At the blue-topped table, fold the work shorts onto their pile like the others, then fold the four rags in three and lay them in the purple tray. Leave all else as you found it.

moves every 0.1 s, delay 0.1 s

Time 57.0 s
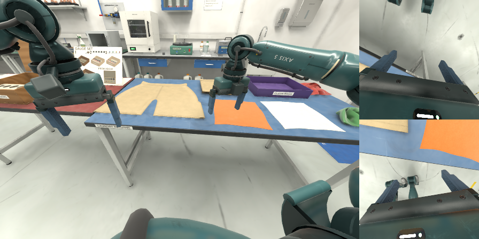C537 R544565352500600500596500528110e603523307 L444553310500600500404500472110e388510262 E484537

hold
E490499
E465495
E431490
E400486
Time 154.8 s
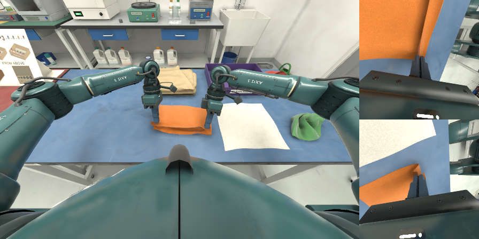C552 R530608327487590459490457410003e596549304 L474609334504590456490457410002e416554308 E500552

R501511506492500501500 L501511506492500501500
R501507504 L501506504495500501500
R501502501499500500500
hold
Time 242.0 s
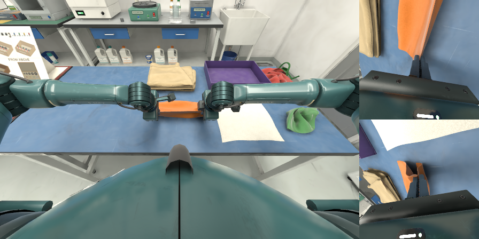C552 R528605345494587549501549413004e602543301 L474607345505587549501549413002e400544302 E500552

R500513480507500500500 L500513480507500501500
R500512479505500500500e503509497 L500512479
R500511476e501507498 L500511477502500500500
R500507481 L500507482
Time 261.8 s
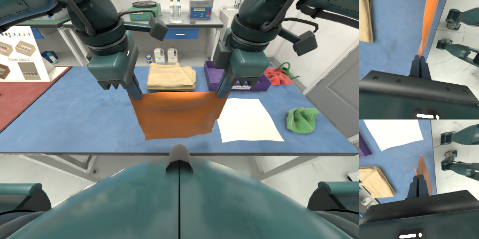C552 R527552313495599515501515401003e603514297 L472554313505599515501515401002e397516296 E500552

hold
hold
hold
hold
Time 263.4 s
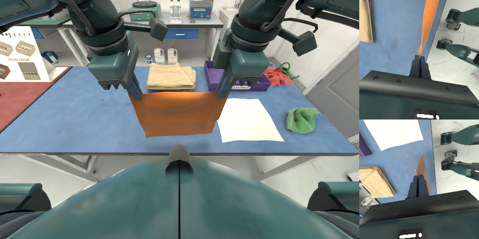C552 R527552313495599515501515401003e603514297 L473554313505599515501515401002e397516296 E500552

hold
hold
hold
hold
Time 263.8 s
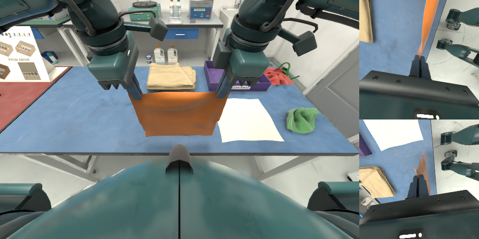C552 R527552313495599515501515401003e603514297 L473554313505599515501515401002e397516296 E500552

hold
hold
hold
hold
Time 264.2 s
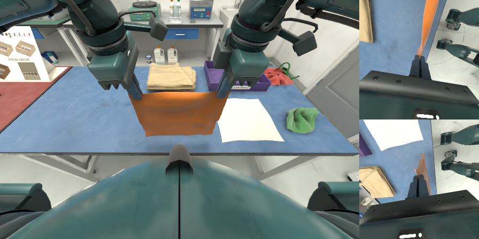C552 R527552313495599515501515401003e603514297 L473554313505599515501515401002e397516296 E500552

hold
hold
R500502490496500500500 L500502490495500500500
R500503480491500500500 L500503481491500500500
R500503476489500500500 L500504477489500500500
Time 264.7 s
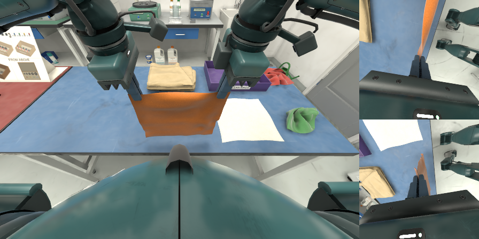C552 R527552312495599513501513401003e603514297 L473554311505599512501512401002e397516296 E500552

R500504477488500500500 L500504476489500500500
R500504477488500500500 L500504476488500501500
R500504477489500500500 L500504477488500501500
R500509480490500500500 L500509481490500500500e499504500
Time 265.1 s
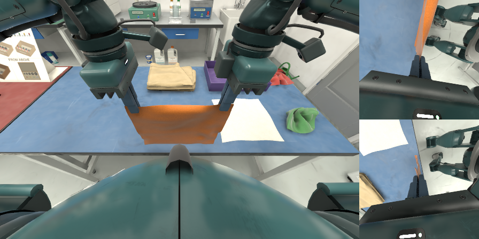C552 R527554302495600496501496400003e603516297 L473556301505600496501496400002e397518297 E500552

R500515485491500500500 L500515485491500500500
R500518487491500500500e503509501 L500517487492500500500
R500519488492500500500 L500519488492500500500
R500523492493500500500 L500523493493500499500
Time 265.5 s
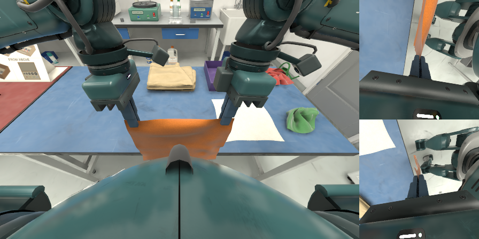C552 R528559295495598483501483402003e603519298 L473561294505598483501482402002e397521298 E500552

R501528497493500500500 L500528498493500499500
R501531500494500500500 L500531500494500500500
R500531500494500500500 L500531501494500500500
R500531500495500500500 L500531501494500500500
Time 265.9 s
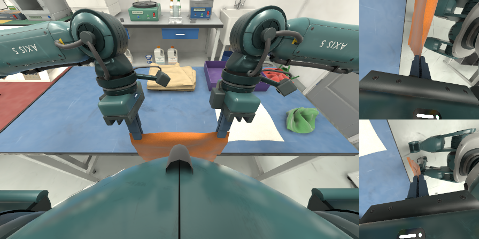C552 R528571293495596472501472404003e604527299 L473572292505596473501472404002e396528298 E500552

R500531501495500500500 L500530501495500500500
R500527505 L500527505497500500500
R500523510 L500523510
R500522512e499508501 L500521512e502506501
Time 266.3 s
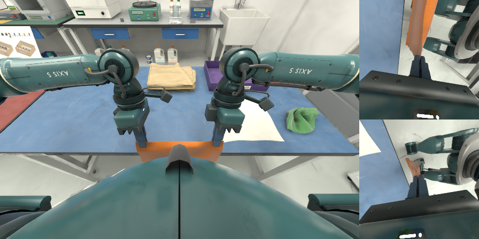C552 R528583294495594466501466406003e604535300 L473585293505594466501466406002e396537299 E500552

R500522513e498506502 L501521513
R501521512 L500521513
R500520513 L500521514
R500517519501500500500 L500517519502500500500
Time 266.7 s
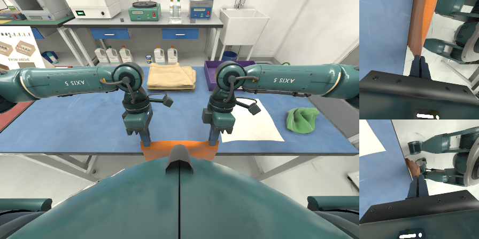C552 R528592299495594466501466406003e603538301 L473594298505594465501465406002e397540300 E500552

R500515524503500500500 L500514524503500500500
R500513527504500500500 L500512527503500500500
R500512527504500500500 L500512527503500500500
R500512527503500500500 L500512527504500500500
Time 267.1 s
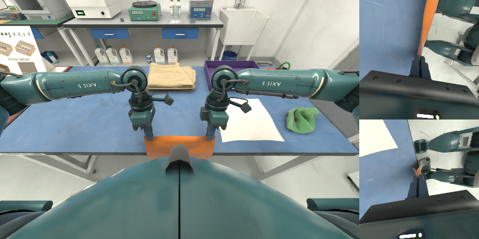C552 R527599308495595469501469405003e601541302 L473601308505595468501468405002e399543301 E500552

R500512528503500500500 L500511528504499500500
R500509529504500500500 L500509529504499500500
R500506530505500500500 L500506530504500500500
R500505530505500500500 L500504530505500500500e508496505
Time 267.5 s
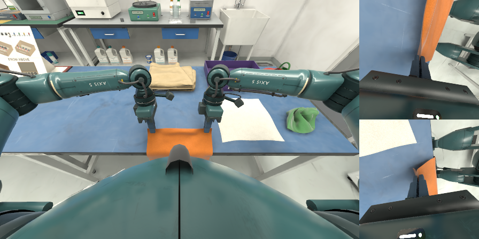C552 R527603320495596473501473404003e598543304 L472605320505596473501473404002e402545303 E500552

R500504531505500500500 L500504530505500500500
R500504530505500500500 L500504530505500500500
R500505530505500500500 L500504530505500500500
R500504531505500500500 L500504531505500500500
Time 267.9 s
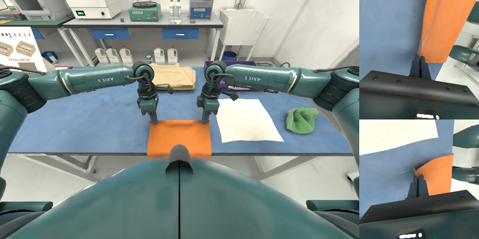C552 R527606333495598479501479402003e594543306 L472608333505598479501479402002e406545305 E500552

R500504531505500500500 L500504531504500500500
R499504531505500500500 L500504531505500500500
R499504530505500500500 L501504530505500500500
R500505528505500500500 L500505527505500500500
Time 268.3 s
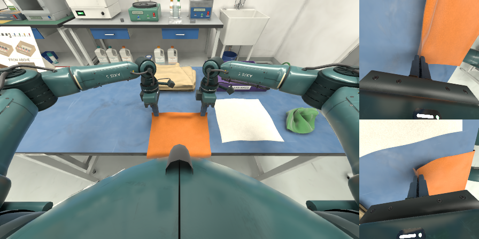C552 R527608346495599486501486401003e589544309 L472609346505599485501485401002e411545308 E500552

R500505525506500500500 L500505525506500500500
R500505524506500500500 L500505524506500500500
R500505524506500499500 L500506524506500500500
R500506524506500500500 L500506525506500500500
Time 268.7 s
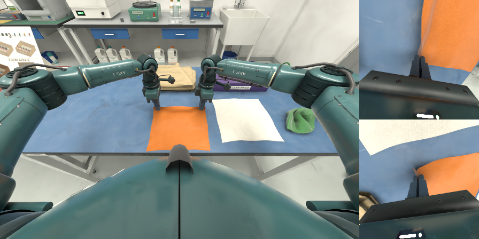C552 R527610357495600493501493400003e584545310 L472611357505600493501493400002e416546310 E500552

R500506523506499500500 L500506523505500500500
R500508519 L500508519503500500500
R500509514 L500510514
R500507507 L500507507
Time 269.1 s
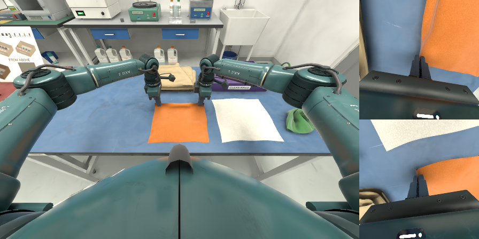C552 R527612366495600500501500400003e579546312 L472614366505600499501499400002e421547311 E500552

R500503502
L500500500501500500500
hold
hold
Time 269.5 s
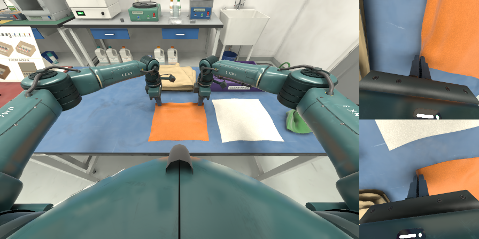C552 R527614369495600500501500400003e577547312 L472616368505600500501500400002e422548311 E500552

R500496503 L500495503
R500491506 L500491506
R500489507 L500489507
R500491506 L500491506
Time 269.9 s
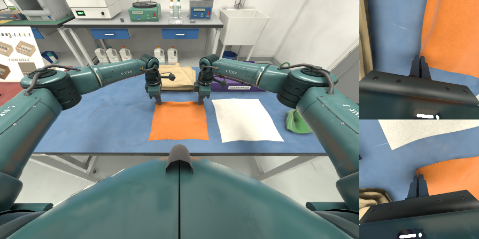C552 R527612370495600500501500400003e576546313 L472614369505600500501500400002e423547312 E500552

R500500500 L500499501
R500508495 L501508494
R500511492 L500511492
R500508493 L500509493
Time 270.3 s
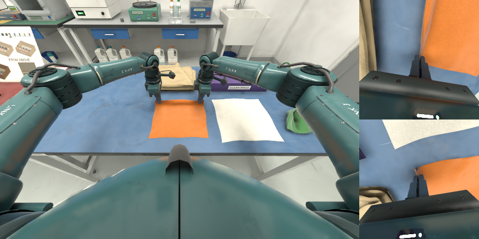C552 R527612370495600500501500400003e576546313 L472614370505600500501500400002e423547312 E500552

R500507494 L499508494
R500507495500501500510 L499508495500500500510
R500505497500500500506 L500505497500500500506
R500503500500500500508 L500503500500500500508
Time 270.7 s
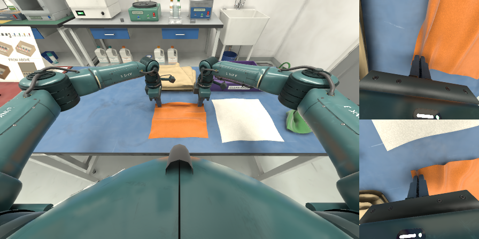C552 R527615368495600500501500400006e578548312 L472617367505600500501500400006e421548311 E500552

R500502503 L500502503
R500501504500500500511 L500501504500500500508
R500501504 L500501504
R500501504500500500505 L500501503499500500506
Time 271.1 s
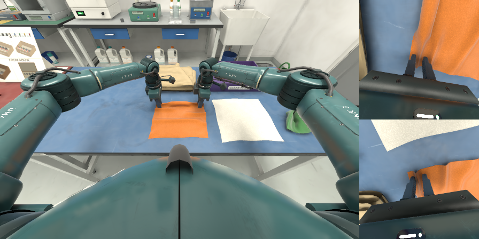C552 R527616368495600500501500400020e577548312 L472618368505600500501500400020e422549311 E500552

R500501504 L500501504
R500501503500500500506 L500501504500500500506
R500501503 L500501504
R500501504500500500506 L501501503500500500506
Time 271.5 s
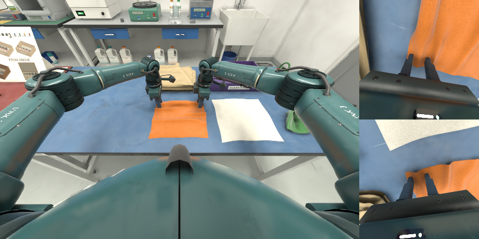C552 R527616370495600500501500400032e576548312 L472618369505600500501500400032e424549312 E500552

R500501504 L501501504
R500501504500500500506 L500501504500500500506
R500501504 L500501504
R500501504 L500501503
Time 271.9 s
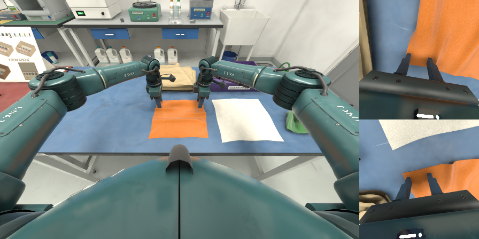C552 R527616371495600500501500400044e575548313 L472618371505600500501500400044e425549312 E500552

R500498503 L500498502
R500494501 L500494501
R500491500 L500491501
R500490499500500500504 L500490499500500500504
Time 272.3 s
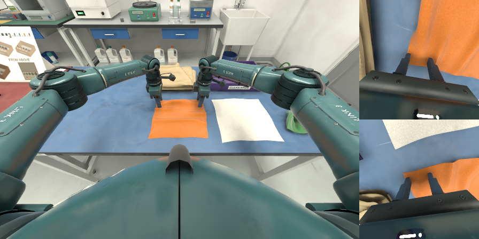C552 R527615372495600500501500400044e574548313 L472617372505600500501500400044e426549312 E500552

R500490491 L500489491
R500489483 L500488483
R500488478 L499487478
R500487478500500500504 L500488478500500500504
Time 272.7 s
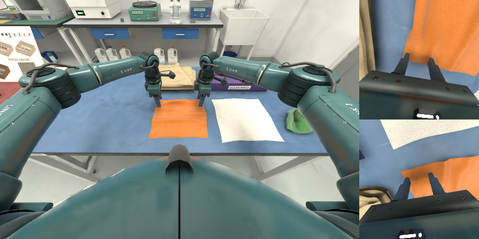C552 R527610368495600500501500400048e578545312 L472612368505600500501500400048e422546311 E500552

R500488478 L500489478
R500489478e517490494 L500489478
R500494474 L500493474
R500499471499500500503 L500499471e482496492
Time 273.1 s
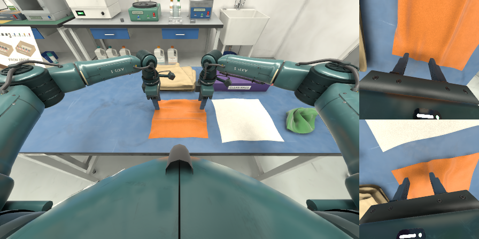C552 R527605359495600501501501400052e586542310 L472607359505600500501500400052e414543309 E500552

R500502469 L500502469e483497492
R500502469 L500502469500500500504e484499492
R500502468 L500503469e485501492
R500502471 L500502471e487499493
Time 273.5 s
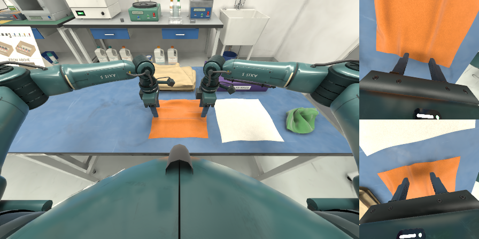C552 R527605346496600500501500400055e593541307 L472607346505600501501500400056e407543306 E500552

R500501482 L500501481
hold
R500500500
hold
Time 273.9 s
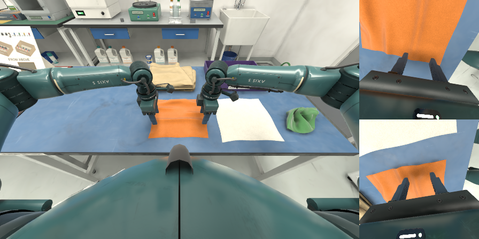C552 R527605338496600500501500400055e596541305 L472607338505600501501501400056e403542304 E500552

R500501500 L500501500
R500507502 L500507503
R499514504500501501500 L500514505500501500500
R498517504 L500517507
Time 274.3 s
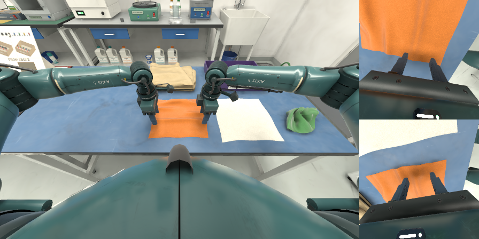C552 R527606339496600500501500400055e596541305 L472608338505600500501500400056e404542304 E500552

R498516504500501500500 L499516506
R499513503 L499513504
R500510501 L500510501
R500509500 L500509500
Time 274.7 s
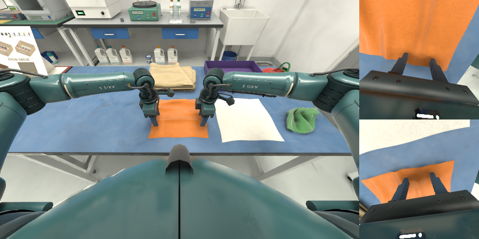C552 R526613340495600500500500400055e594545306 L472615340505600500500500400056e405546305 E500552

R500508500 L500508500
R500505500
L500503500
hold
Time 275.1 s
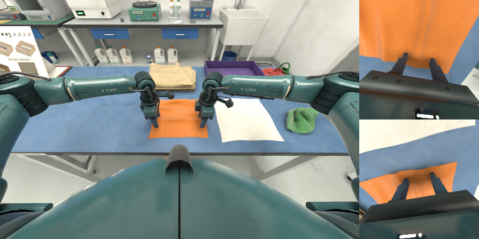C552 R526615341495600500500500400055e594546306 L472617341505600500500500400056e405547305 E500552

hold
R500503500500500500497 L500503500500500500497
R500503500500500500496
R500503500500500500508 L500503500500500500497
hold
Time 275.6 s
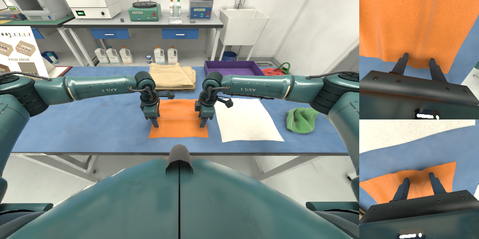C552 R526615341495600500500500400051e594546306 L472617341505600500500500400050e406547305 E500552

R500503499500500500497 L500503500500500500497
hold
R501503500
hold
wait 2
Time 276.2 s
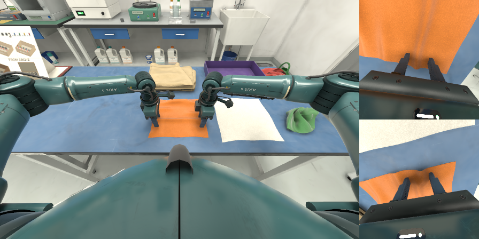C552 R526615340495600500500500400049e594546306 L472617341505600500500500400048e406547305 E500552

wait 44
R501503500500500500496 L500503500500500499497
hold
hold
hold
